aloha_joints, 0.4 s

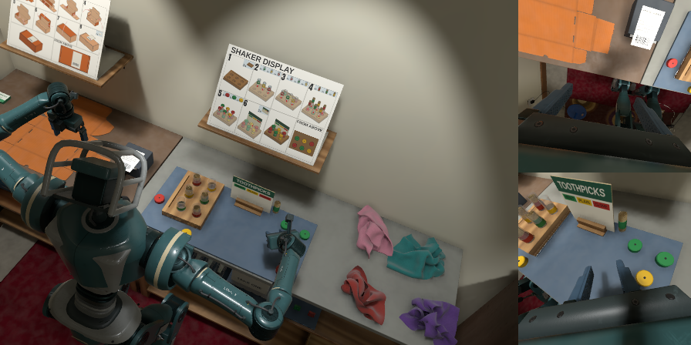R joints 101 102 -113 107 -62 44 -50, 418 -431 124, 55 45 -70, 63 -78 0, 42. L joints 111 79 -80 117 -71 115 -137, 332 361 302, 0 0 -100, 0 -100 0, 110. Torso joints 331. Base. Camera -507 -572 1566, 62 16 -77, 39 -91 12
[1.934, 1.382, -1.389, 2.046, -1.240, 2.009, -2.396, 1.00, 1.771, 1.774, -1.980, 1.864, -1.082, 0.764, -0.872, 0.38, 0.331, 0.000, 0.000, 0.000]

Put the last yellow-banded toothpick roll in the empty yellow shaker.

[1.935, 1.382, -1.390, 2.046, -1.240, 2.009, -2.396, 1.00, 1.778, 1.784, -1.986, 1.580, -0.873, 0.932, -1.195, 0.38, 0.331, 0.000, 0.000, 0.000]
